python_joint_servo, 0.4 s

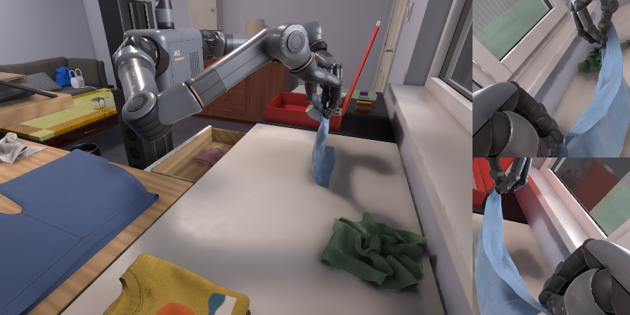R joints 44 54 -22 107 71 -73 4, 633 -166 982, 10 9 -99, 74 66 14, 0, tips 15 52 118, 24 52 123, 6 58 126, -13 50 121. L joints 68 64 -56 111 74 -53 24, 627 71 986, 11 -13 -99, -75 65 -16, 0, tips 16 -51 119, 24 -56 124, 6 -58 125, -13 -52 121. Torso joints 553. Base. Camera 670 -877 1199, -32 82 -47, 93 37 0
right.servo_j([0.776, 0.935, -0.390, 1.872, 1.238, -1.277, 0.067])
right.gripper.move(0.000)
right.move_thumb(0.015, 0.052, 0.118)
right.move_index(0.024, 0.052, 0.123)
right.move_middle(0.006, 0.058, 0.126)
right.move_ring(-0.013, 0.050, 0.121)
left.servo_j([1.184, 1.115, -0.973, 1.936, 1.298, -0.923, 0.425])
left.gripper.move(0.000)
left.move_thumb(0.016, -0.051, 0.119)
left.move_index(0.024, -0.056, 0.124)
left.move_middle(0.006, -0.058, 0.125)
left.move_ring(-0.013, -0.052, 0.121)
torso.move(0.553)
base.move(0.000, 0.000, 0.000)

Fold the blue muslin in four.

right.servo_j([0.692, 0.963, -0.385, 1.970, 1.200, -1.266, 0.120])
right.move_thumb(0.021, 0.072, 0.107)
right.move_index(0.023, 0.036, 0.115)
right.move_middle(0.006, 0.044, 0.119)
left.servo_j([1.156, 1.170, -1.015, 2.035, 1.236, -0.889, 0.507])
left.move_thumb(0.021, -0.073, 0.106)
left.move_index(0.023, -0.038, 0.116)
left.move_middle(0.006, -0.047, 0.120)
left.move_ring(-0.013, -0.053, 0.121)
torso.move(0.551)
